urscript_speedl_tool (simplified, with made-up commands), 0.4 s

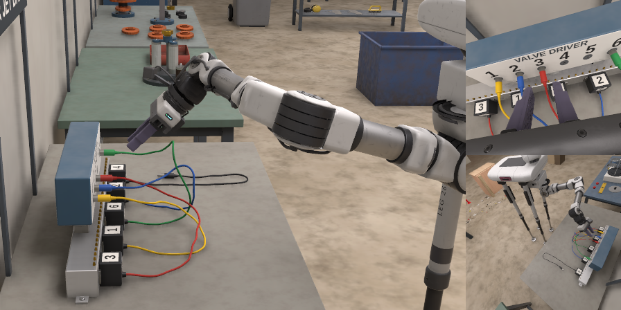R -199 541 1493, -70 71 -7, -10 0 100, 28. Base. Camera 760, 1 35 94, 100 -3 0

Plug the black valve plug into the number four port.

speedl(in_tool([-0.063, 0.216, -0.068, -0.07, 0.16, 0.05]), a=5)
rq_move(189)
set_base([0.000, 0.000, 0.000])
